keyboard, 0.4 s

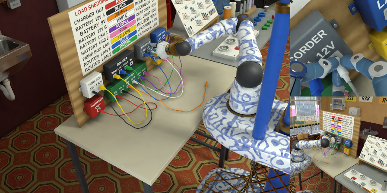R -25 792 1473, -61 39 69, 56 83 3, 6, tips 0 -9 144, 10 5 146, -11 6 145. Base. Camera 975, -5 60 80, 100 8 0

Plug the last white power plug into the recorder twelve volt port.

> a3 w2 j1 x1
